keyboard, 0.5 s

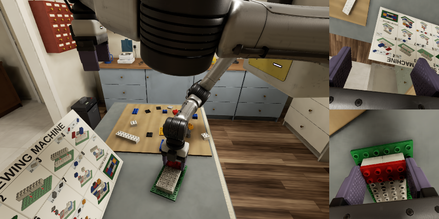R 39 510 448, 0 100 0, 92 0 -38, 63. L -191 107 461, 0 100 0, 3 0 -100, 94. Base. Camera 549, 0 50 87, 100 0 0

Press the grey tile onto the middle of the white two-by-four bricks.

R> r8 w1 z15
